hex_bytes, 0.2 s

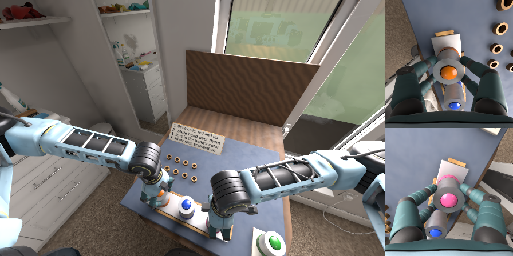R 77 513 111, 0 100 0, -6 0 -100, 39, tips 18 -28 131, 19 27 131, -19 28 131, -19 -28 131. L -117 512 191, 0 100 0, 52 0 86, 39, tips 19 27 130, 19 -28 131, -19 -28 131, -19 27 131. Base. Camera 596, 0 69 72, 100 0 0

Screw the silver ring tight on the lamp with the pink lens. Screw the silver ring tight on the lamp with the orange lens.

8028027F98017FCD2BC998008008008008008008008008008008008007FF8067FE7FE7FDDA8C8D800800800800800800800800800800800800800800800
